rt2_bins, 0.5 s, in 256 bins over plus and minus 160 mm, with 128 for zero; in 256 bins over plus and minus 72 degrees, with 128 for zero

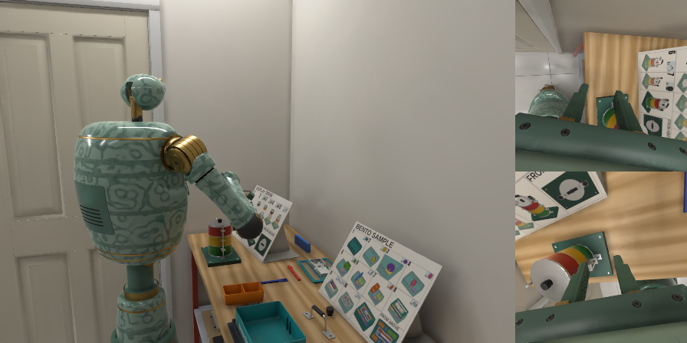R 371 -146 1046, 26 11 -96, -59 -77 -25, 39. L 426 225 1118, 39 -1 -92, 61 -75 27, 39. Base. Camera -785 -1116 1539, 80 58 -17, 59 -81 0

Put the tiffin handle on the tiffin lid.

0 101 54 113 135 140 37 166 128 128 128 128 128 128 164 128 128 128
